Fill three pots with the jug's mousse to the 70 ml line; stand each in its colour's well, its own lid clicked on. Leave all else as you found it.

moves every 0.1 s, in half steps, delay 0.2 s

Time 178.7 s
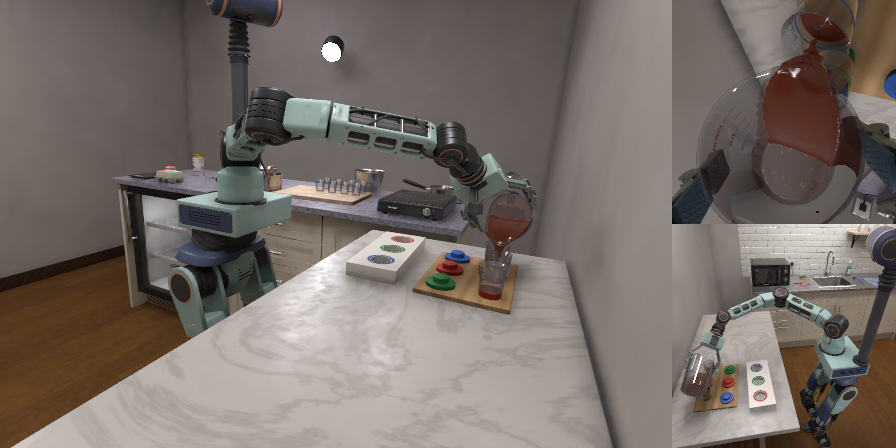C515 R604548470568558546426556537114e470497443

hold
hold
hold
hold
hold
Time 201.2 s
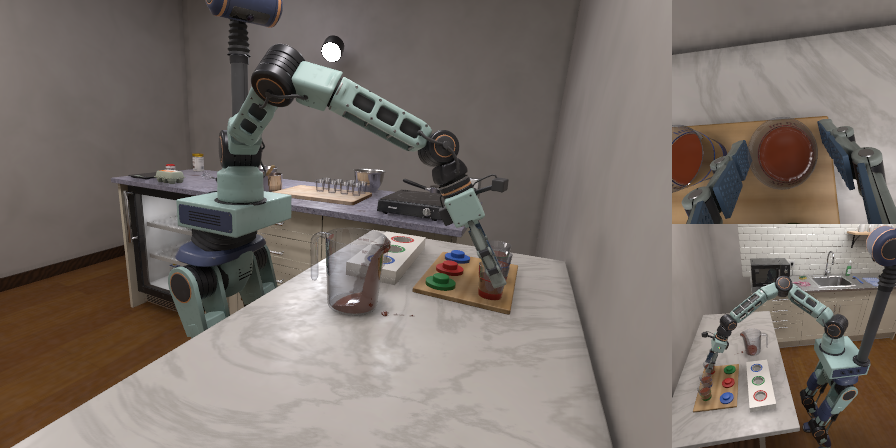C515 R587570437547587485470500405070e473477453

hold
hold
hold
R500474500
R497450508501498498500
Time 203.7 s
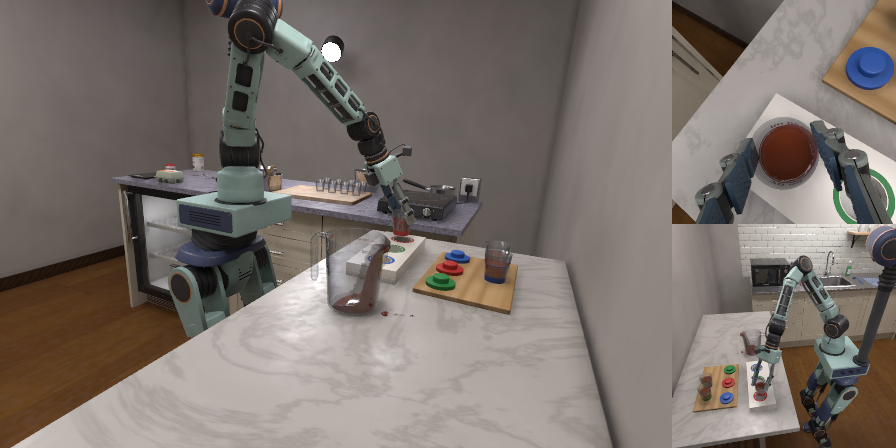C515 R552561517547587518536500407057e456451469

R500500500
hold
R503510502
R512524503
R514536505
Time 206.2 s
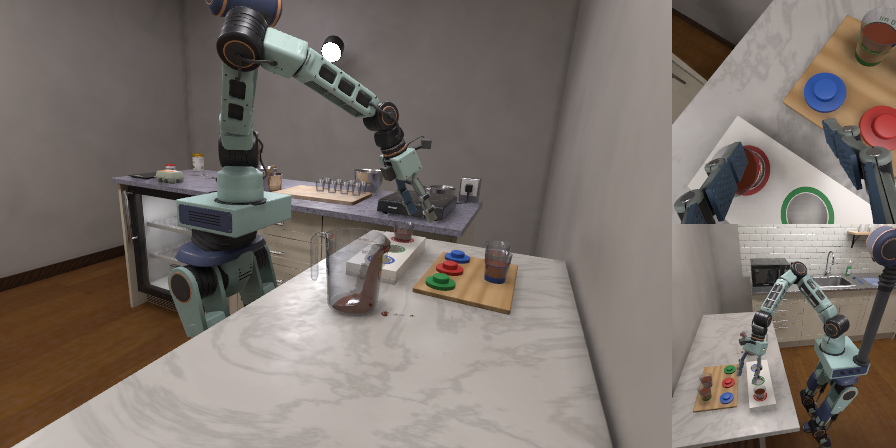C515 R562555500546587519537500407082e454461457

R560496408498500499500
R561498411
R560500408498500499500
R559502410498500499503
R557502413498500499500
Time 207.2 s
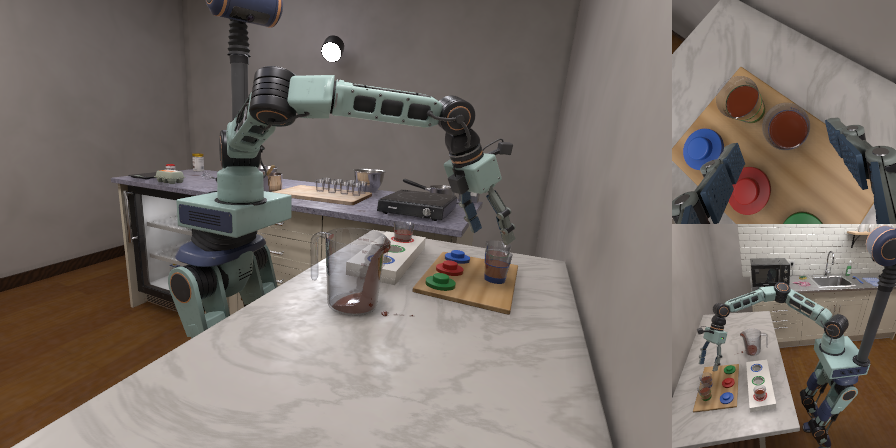C515 R591554456546587520539501408086e471488447

hold
R508516503
R514532507500500500497
R521546512
R520548514500500500494
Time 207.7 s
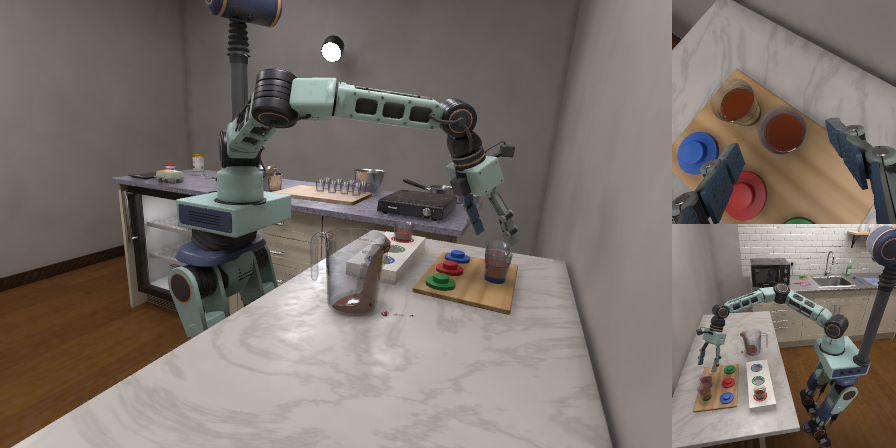C515 R592556456546587519538500408086e472489447

R518544512
R516536508500500500494
R514532505
R514528505
R507516505
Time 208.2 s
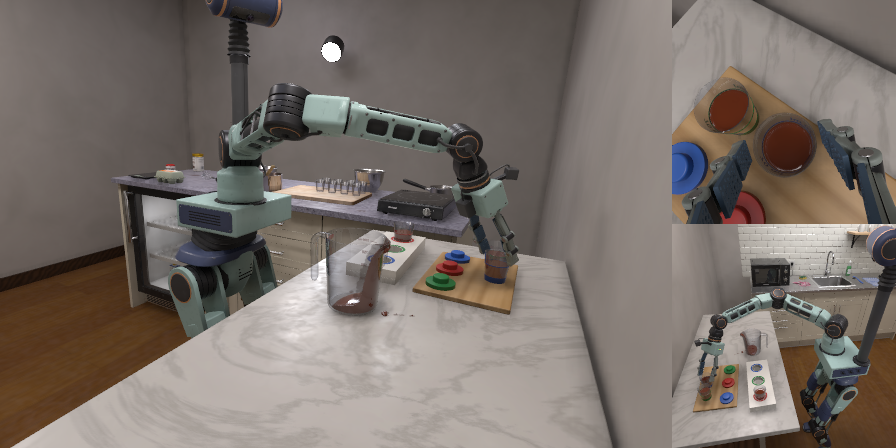C515 R597567459546587520539501408072e478495448

R502506501
hold
R500500500500500500484
hold
hold
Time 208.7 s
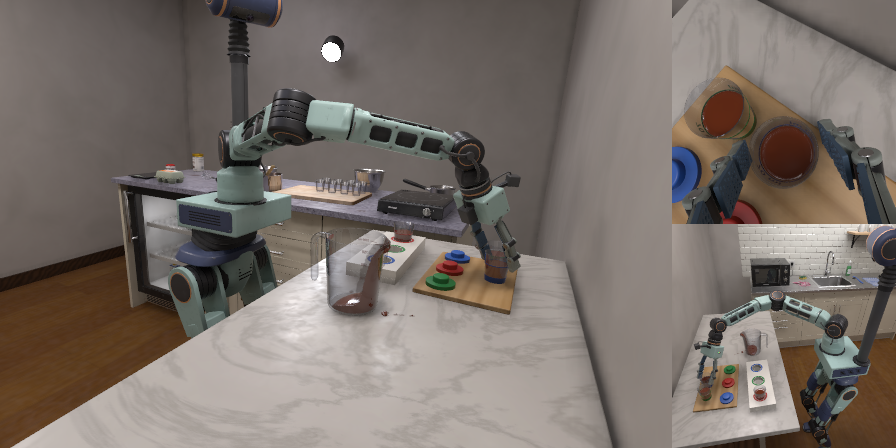C515 R599570459546587520539500408072e480497448

hold
hold
hold
R500476500
R493454500
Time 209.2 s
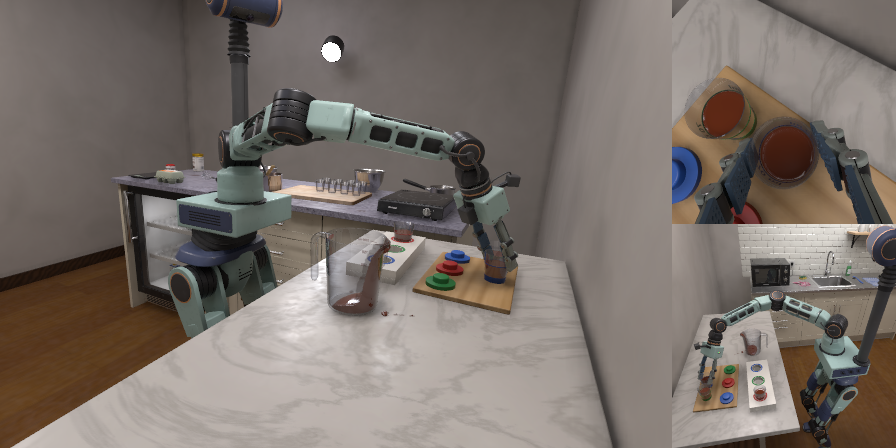C515 R599570460546587520539500408057e480497448

R465446505498504499500
R436452512498508499500
R414466516500510500500
R407482519502510501500
R403492521502508501500
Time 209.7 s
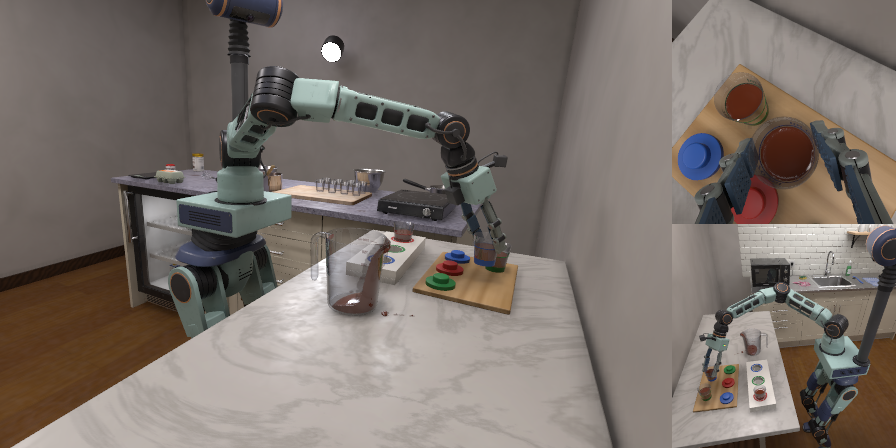C515 R589559461547587517535499406057e472488447

R402494520502508501500e412454498
R402494520502510501500e412456505
R403496518502510501500
R402500520502508501500
R403502518502508501500
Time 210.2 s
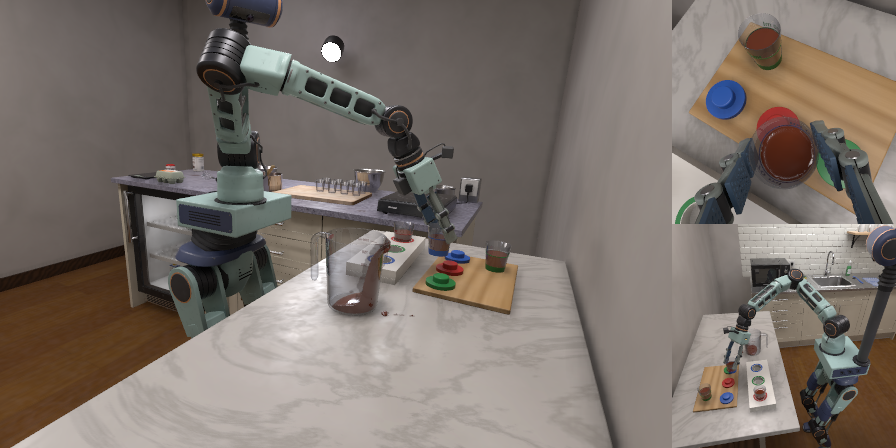C515 R563557466549587512525499403057e447473447

R404502520502510501500
R410506519502510501500
R429514515502506501500
R456518508
R481514504500502500500
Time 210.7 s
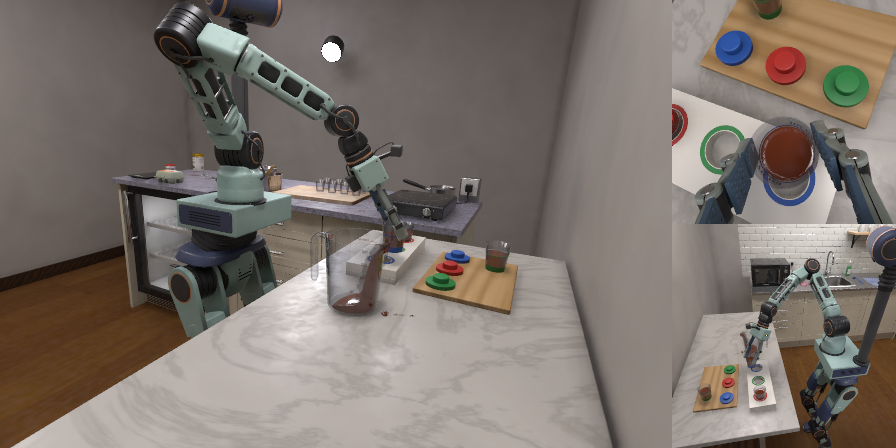C515 R535559472550586508516500401057e423459457

hold
R499500502501500503500
hold
hold
R501516503
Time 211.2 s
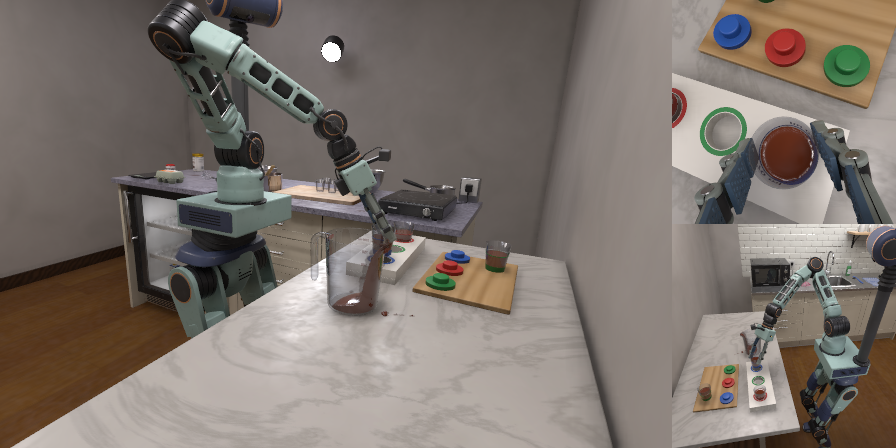C515 R533561472549587508515500401057e422458458

R499534504
R501540503
R500536500
R500526500
R500514500500500500522
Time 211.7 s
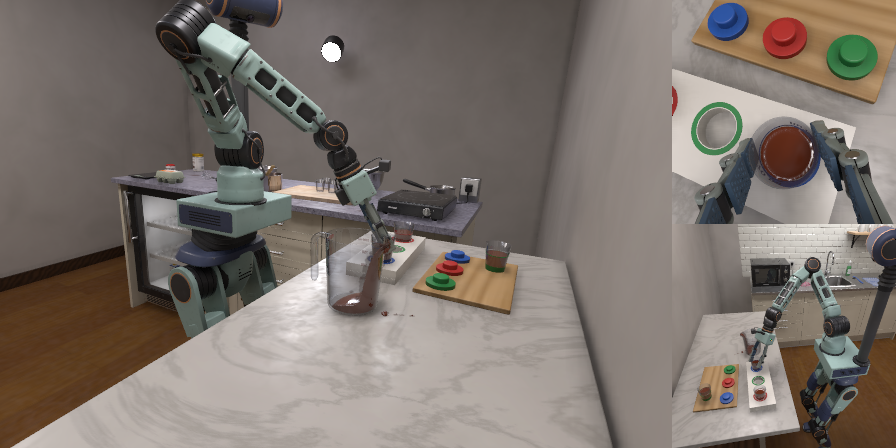C515 R533568473549587508515500401057e426458457

hold
hold
hold
hold
hold
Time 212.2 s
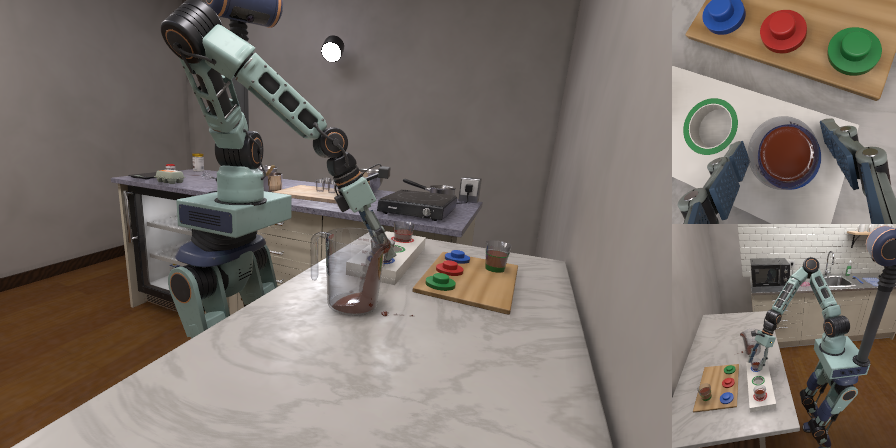C515 R533571473549587508515500401080e428458457

hold
hold
R494476498
R494450498
R513434502498504499500e476492510
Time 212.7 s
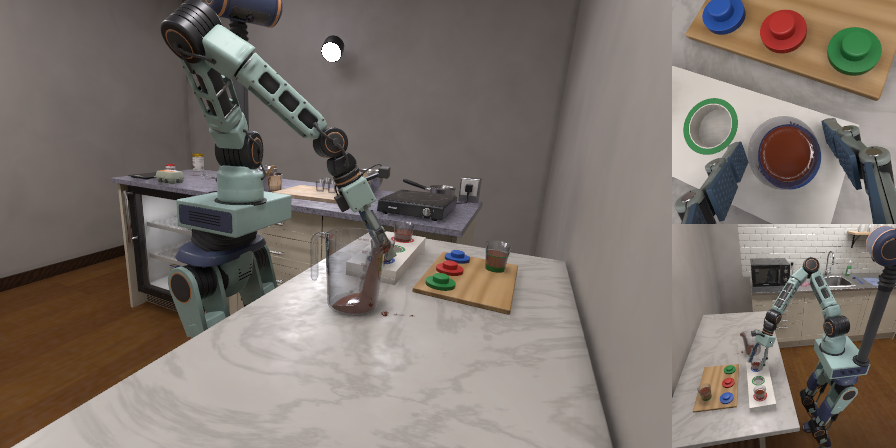C515 R533570473549587508515500401080e428458457

R543436505499510497503
R575454507501514498503
R594476511501516498500
R603490512501518498500
R603492512499518497500
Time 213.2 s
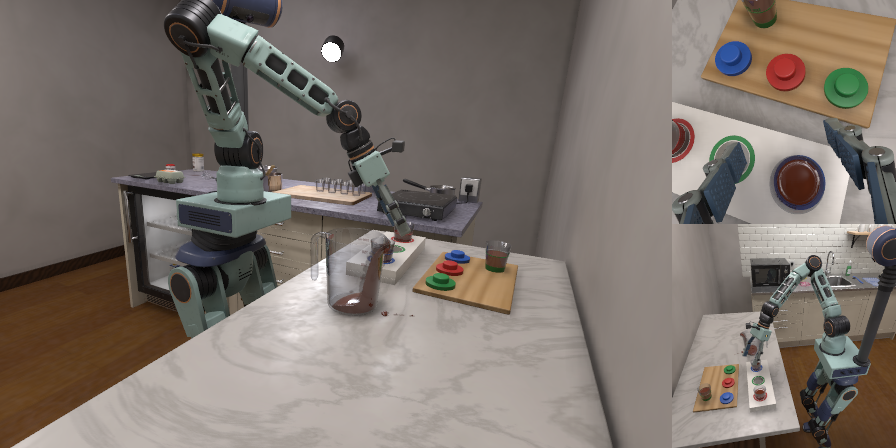C515 R543555474550586504507500400083e429454461

R603492512499518497500
R601494511499518497500
R601498511499518497503
R603500509499518497500
R603500509498516499500e591534516
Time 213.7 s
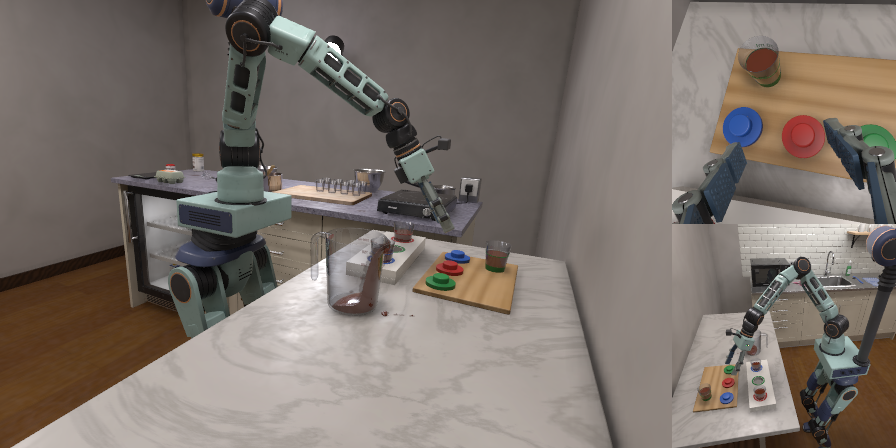C515 R571554477551586495490500400083e456452467

R597502510497516498500e583548503
R579502508498514496500e567544502
R558502503499510497500e547534503
R529500500499506497500e524520500
R510502500
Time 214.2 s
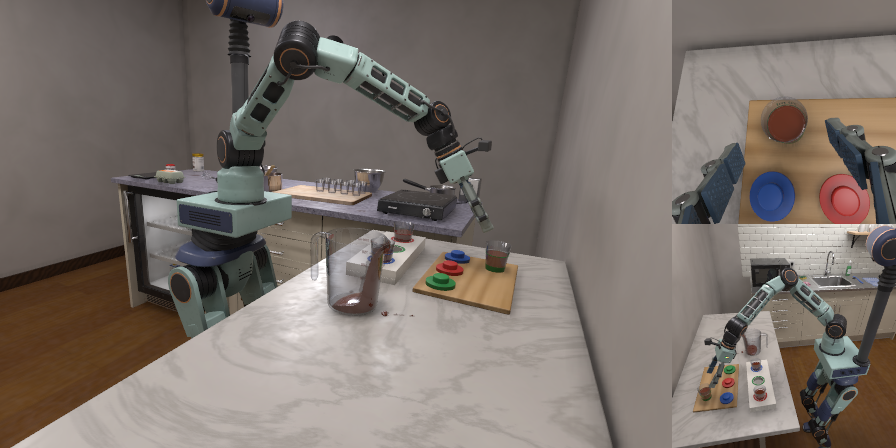C515 R596554480551585488476500403086e479462470

hold
hold
R506518495e507518490
R511534491500500500497e515536479
R517546490e520540482
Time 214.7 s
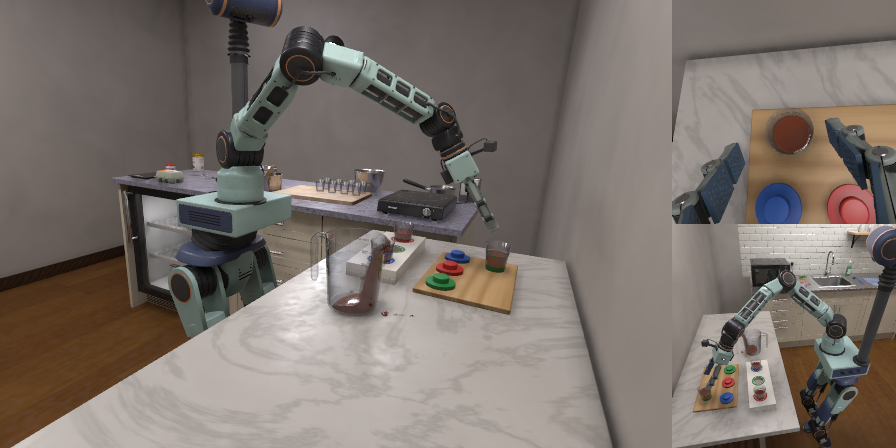C515 R599555480551585486475500403085e483466469

R520546489500500500493e524536490
R519542494e522540489
R516536494500500500494e516542484
R515532496e515536488
R515526496
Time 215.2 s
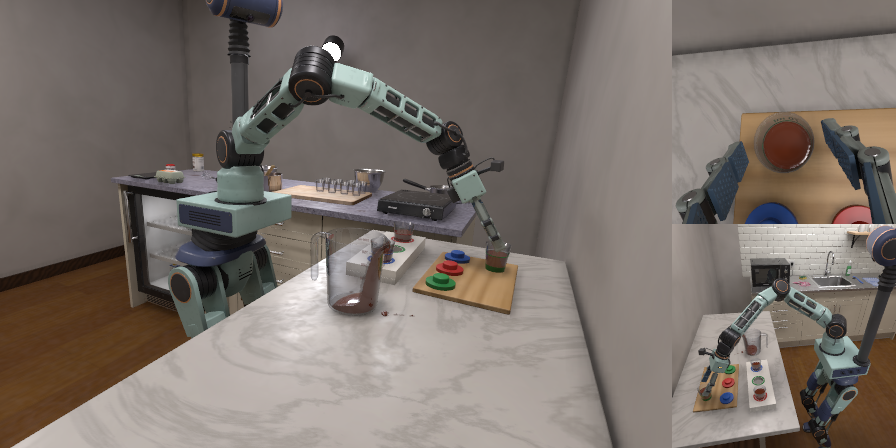C515 R604566477551585487475500403077e488475465

R508516498
hold
hold
R500498500500500500484
hold
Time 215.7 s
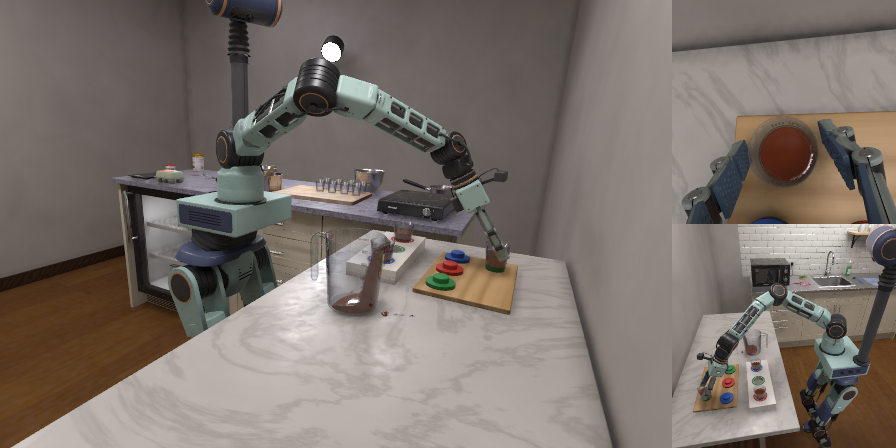C515 R606570477551585487475500403072e491481464

R500500500
hold
hold
hold
R497472501
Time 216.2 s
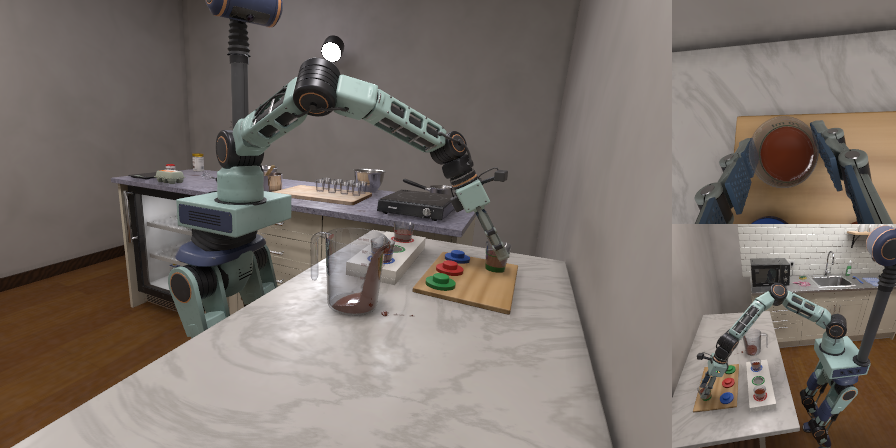C515 R606570477551585487475500403057e491481464

R489446502500498500500
R457442514498488499500
R421460524500476500500
R399472528500470500500
R392484531500468500500
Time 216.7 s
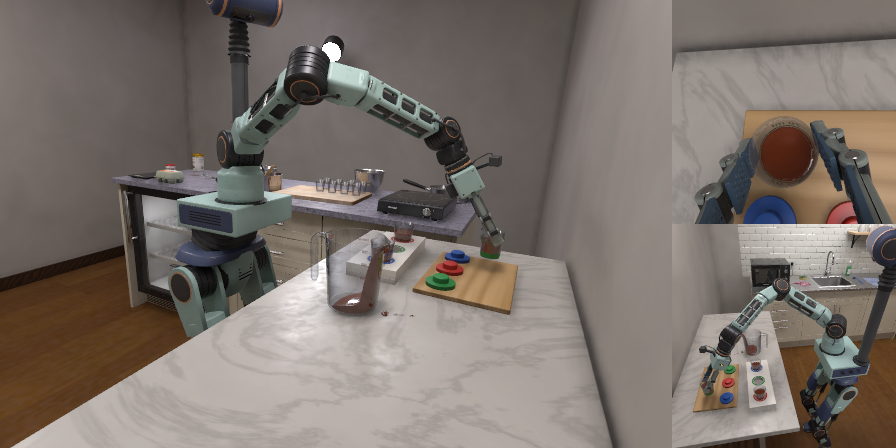C515 R599561479552585489481499402057e485476463

R393492533502468501500
R393496533502468501500
R393498533502468501500
R393500533502468501500
R393502533502468501500
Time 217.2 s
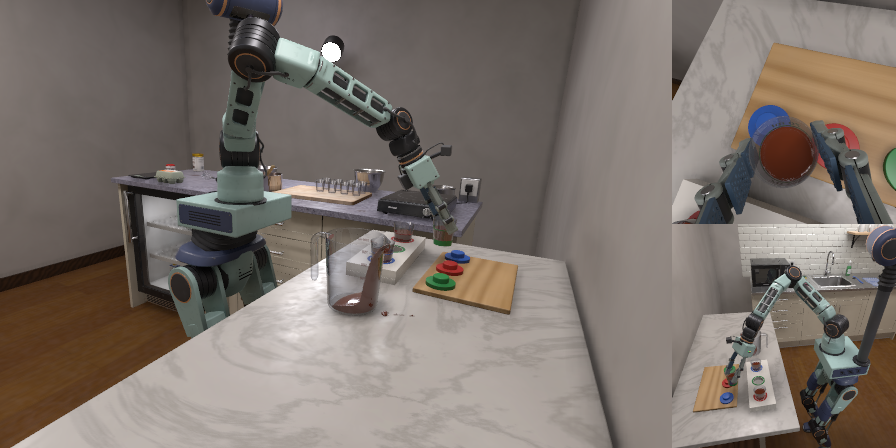C515 R570557487553584505510499400057e460466455

R398506530502470501500e410522472
R418514524499476502500e434528477
R444520518499484502500e459524482
R473516511502490501500e481516489
R492506504e495508494
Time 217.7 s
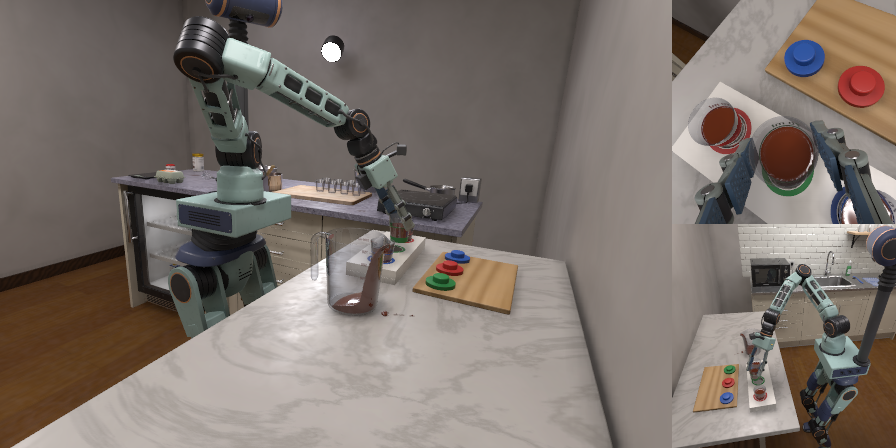C515 R545559494550585517535499406057e436468449

Re499504497
hold
R500502500
R501516498
R501532498
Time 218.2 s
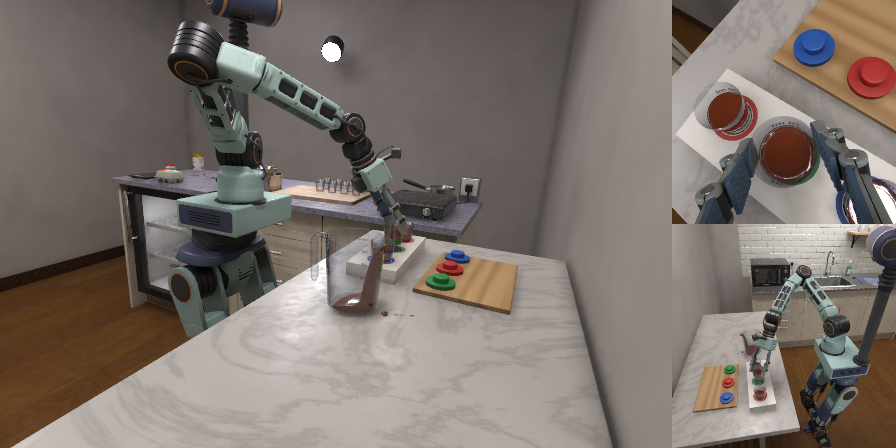C515 R543561495549585520537500407057e433470447

R500538500
R499536502
R499524502
R498514499500500500523
hold
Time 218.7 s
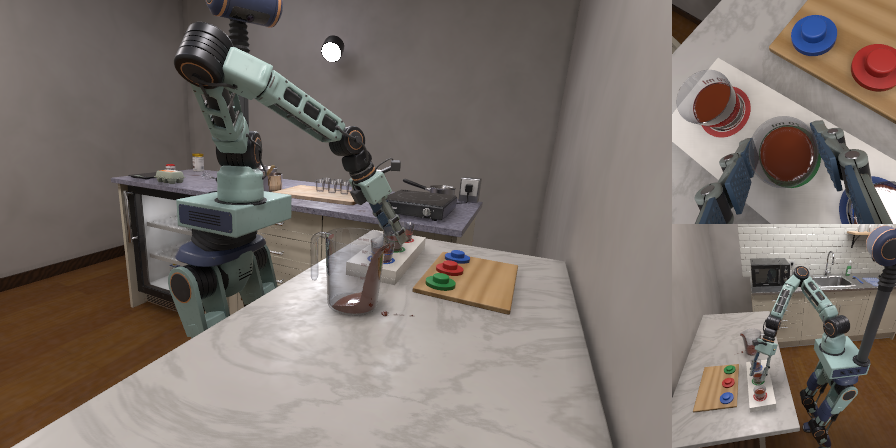C515 R543569495549585520537500407057e437471447

hold
hold
hold
hold
R496476499
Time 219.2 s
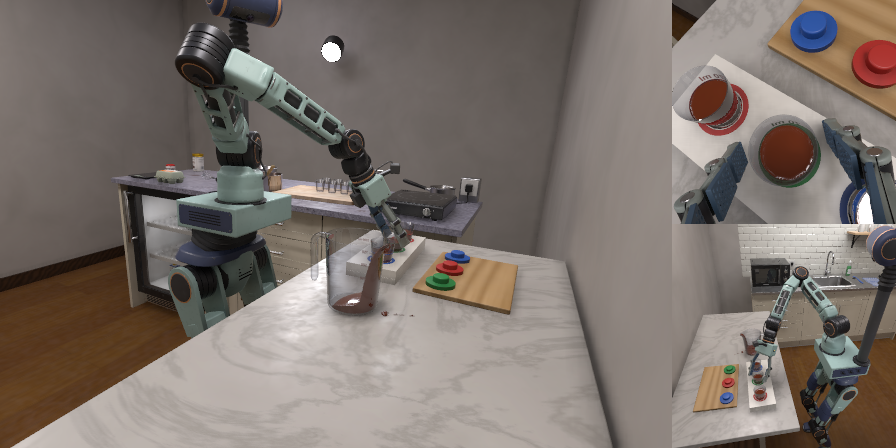C515 R543570495549585520537500407080e438471447

R493450495499502502497e468490505
R501440484499512502500
R517444475501522503493
R534466472501528503500
R545486470501532503489
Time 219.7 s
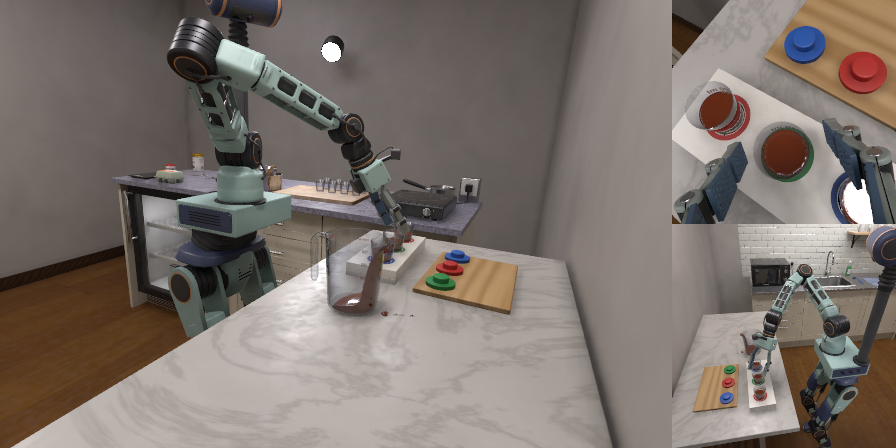C515 R542560493550585516531500405080e433468449

R549498468501534503500
R549502468498536503488e558468535
R549506468498536503500e561476532
R550506469501536503497
R549506468501536503500
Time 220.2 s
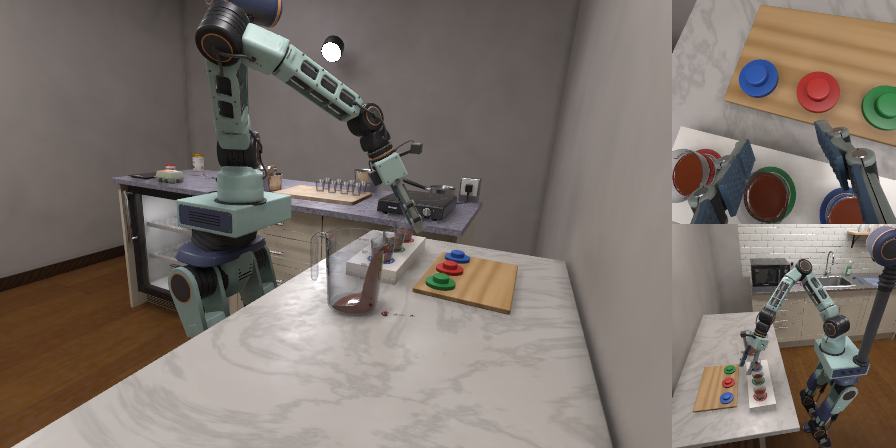C515 R555557484549587500500500400065e444458457

R549508468501534503500
R546508468499530502500
R538506473499524502500
R522502486499514502500
R506500495500504500497
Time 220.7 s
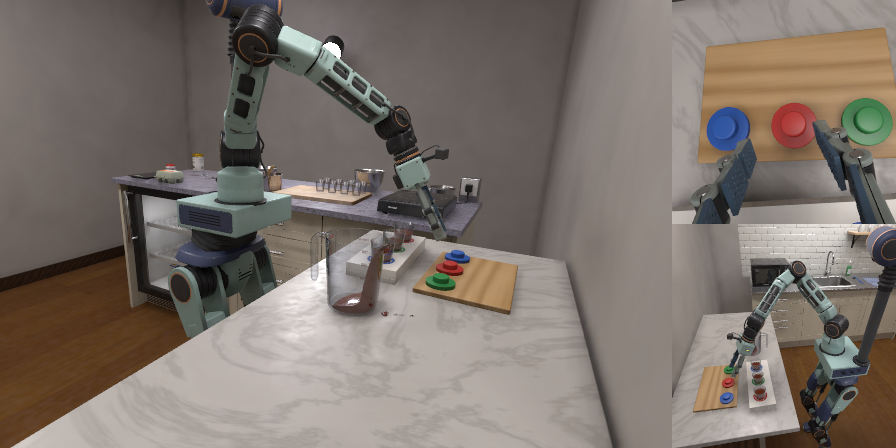C515 R568559476545588486470500405062e460457463

R498500499
hold
hold
hold
hold
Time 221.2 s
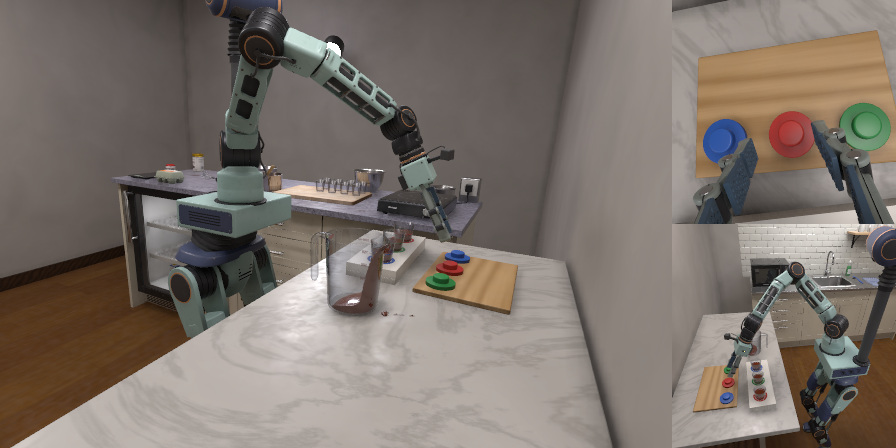C515 R570559474544588484466500406059e463458463

R510524492
R522550486500500500497
R526562484
R521558487500500500490
R513552492
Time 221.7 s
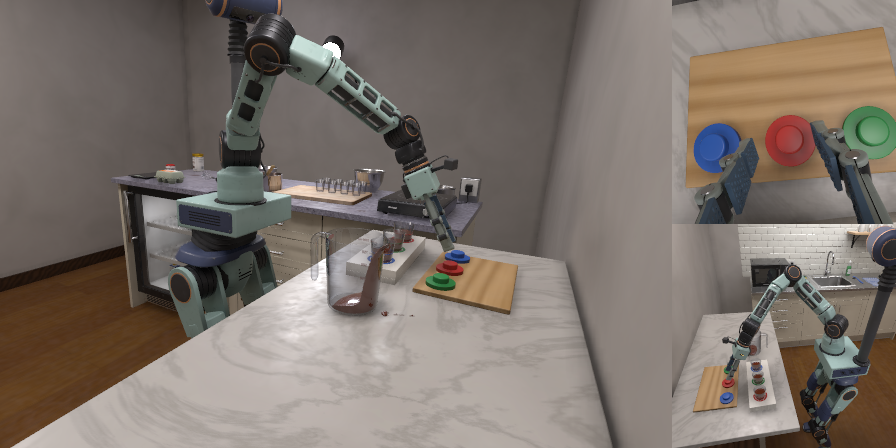C515 R573568472544589485466500406056e469464461

R508542496
R503524499
hold
hold
R500502500500500500490
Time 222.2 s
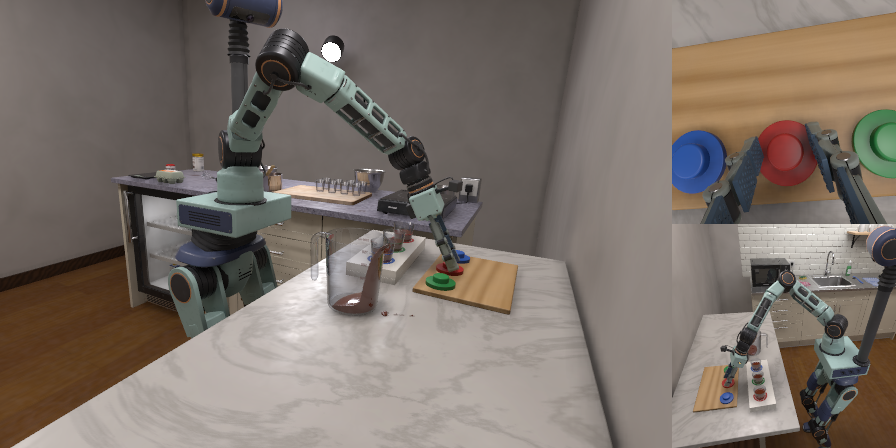C515 R575577471544588484466500406048e473469459

R500502500500500500490
R500504500500500500490
R500504500500500500493
hold
hold
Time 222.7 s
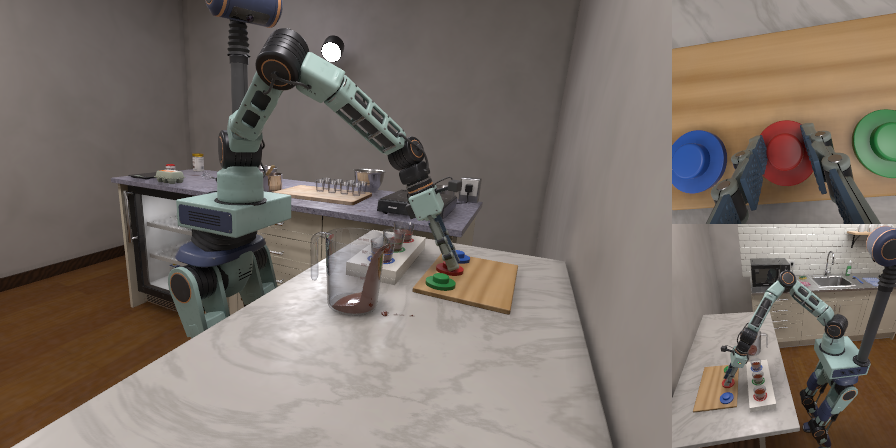C515 R575577471544588484466500406037e473469459

hold
R500504500502500501497
hold
hold
R500480500500500500500
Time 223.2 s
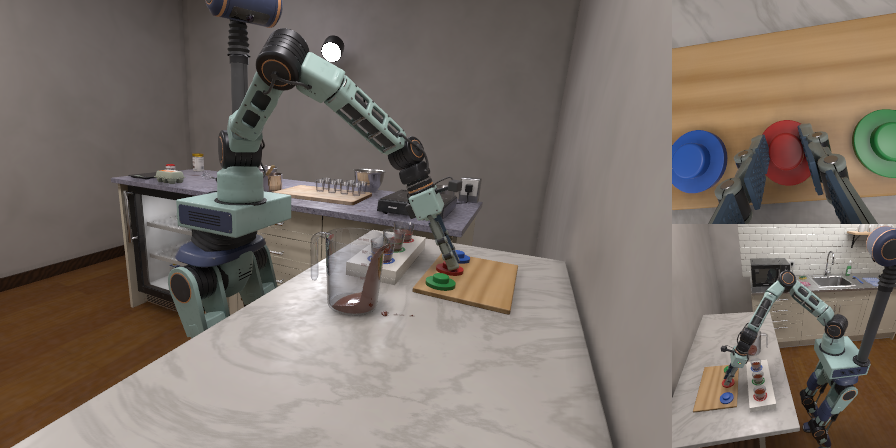C515 R575577471544588484466500406033e473469459

R498458503
R489442524500496500500
R476440549500490500500
R468450568500486500500
R463462579500486500500
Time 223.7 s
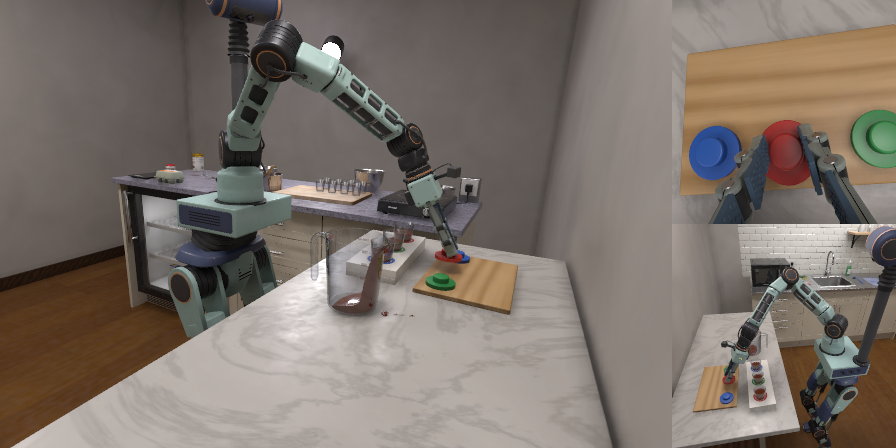C515 R573568475544588485468500405032e470465461

R464468582502486501500
R463470583502484501500
R460472584500484500500
R461476585500484500500
R463480583502484501500
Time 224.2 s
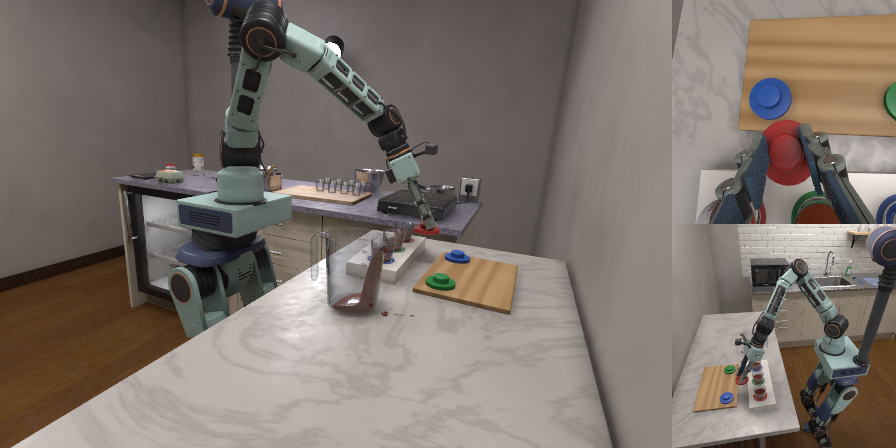C515 R563557496546588491482500402032e462454468

R463484579502486501500
R472498563502488501500
R482510544502492501500
R492512519
R497504505
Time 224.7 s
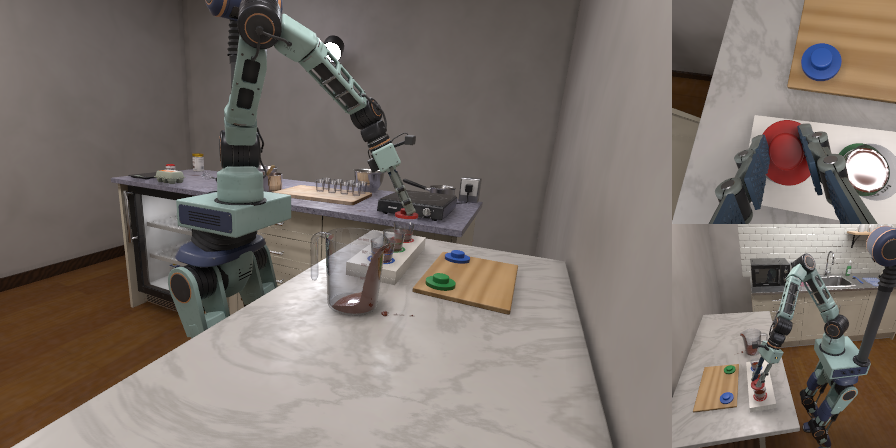C515 R554554516547588497495500400032e459447475

hold
hold
R499512497
R497522498
R497524501
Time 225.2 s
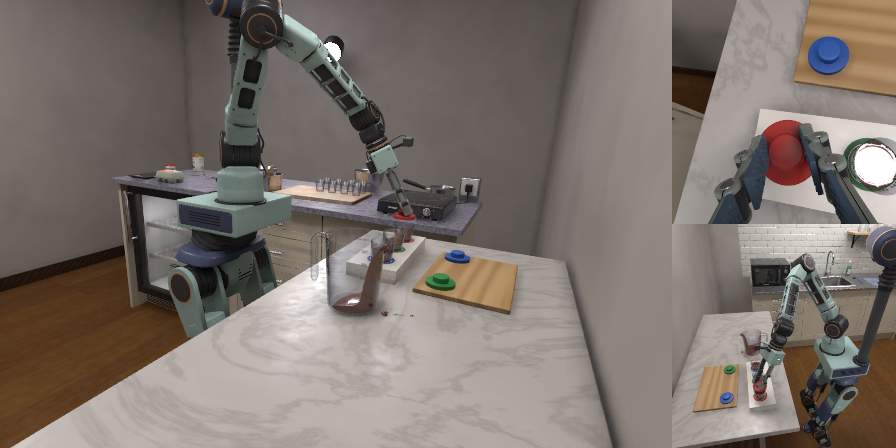C515 R553555518547588498495500400033e460447476

R498520499
R501518498
R503520499
R503526499
R504534498
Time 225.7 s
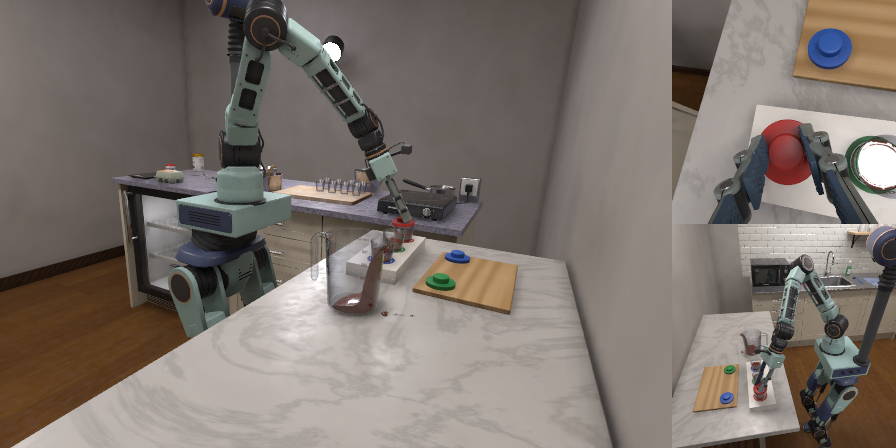C515 R553560518547588499496501400034e462448476

R504534498
R504532498
R503520499
R501508498
R501500498498500503500
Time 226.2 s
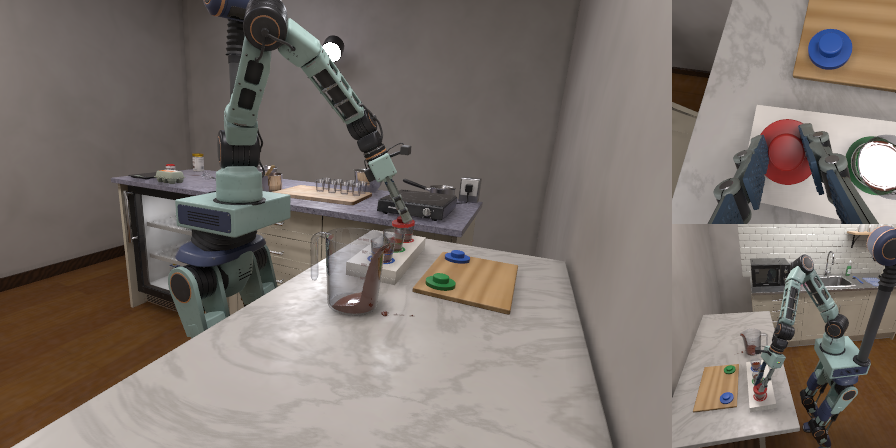C515 R553560518548588499496501400034e463448476

R501494498
R500492500
R500492500
hold
hold
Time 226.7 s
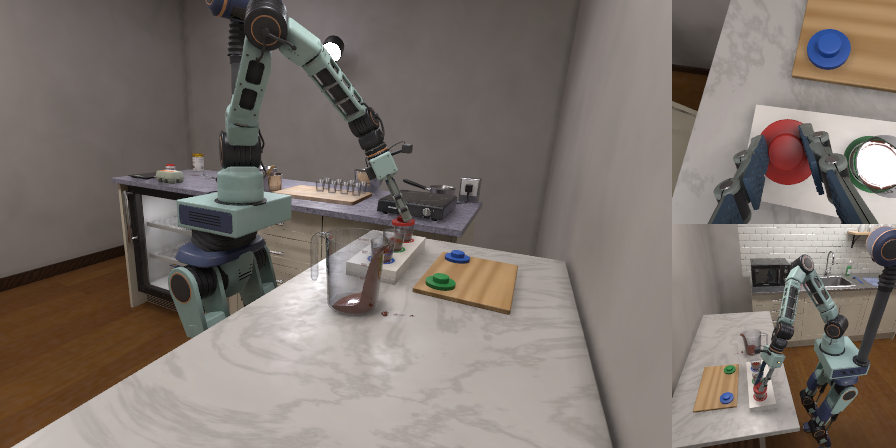C515 R553559518547588498496500400034e462447476

hold
R504496498499500504500
R506494499500500510500
R507494500502500511500
R507494500500500510500
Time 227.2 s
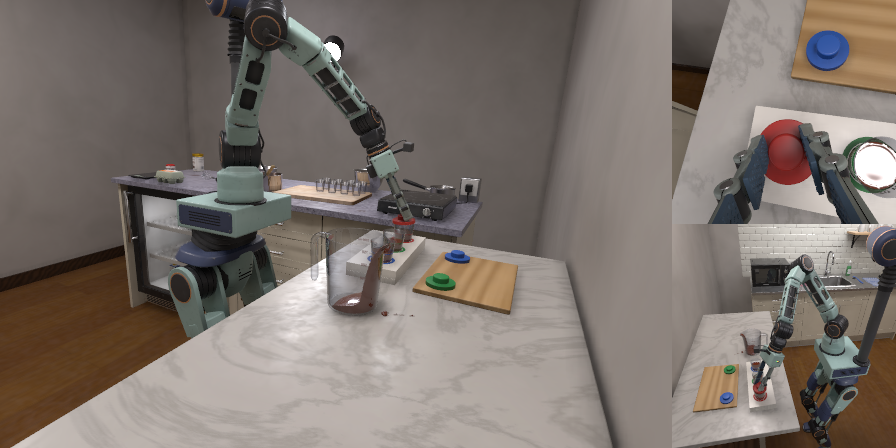C515 R553558517545589498496499400034e462448476

R504496501
R502498501
hold
hold
R499508502
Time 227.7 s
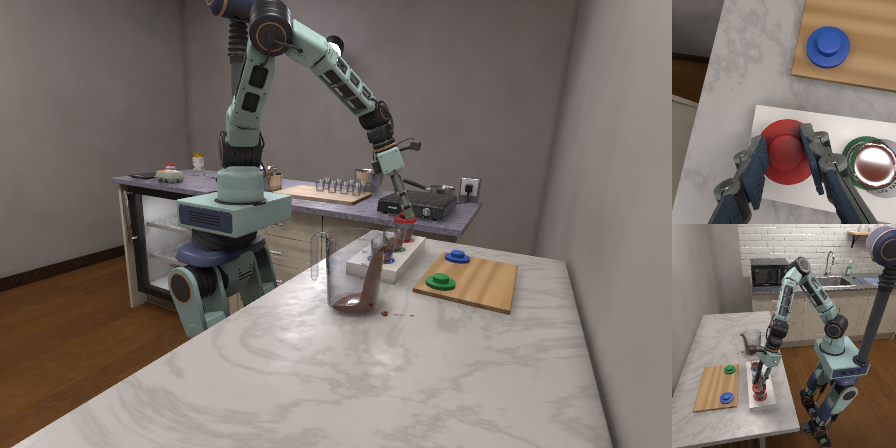C515 R554557517539592498496500400034e465450473

R499516502
R499516502
R500516500
R500516500
R502520501
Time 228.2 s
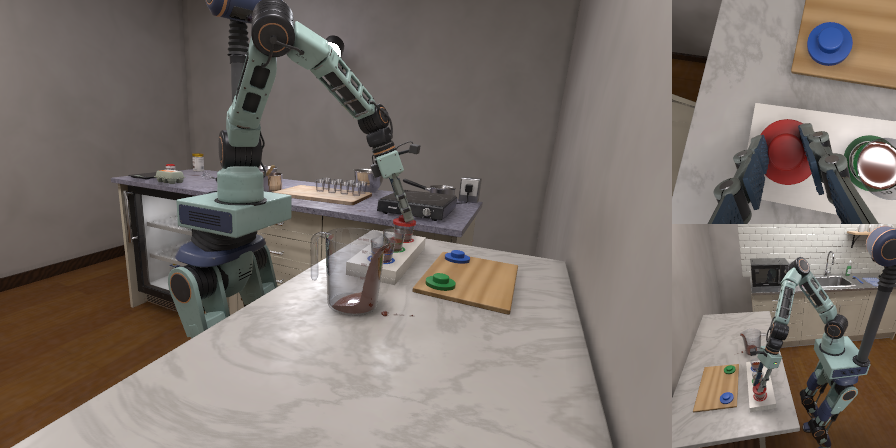C515 R554560518539592498496500400034e466451474

R502526501
R503534499
R504536501
R503534499502500504500
R503520499
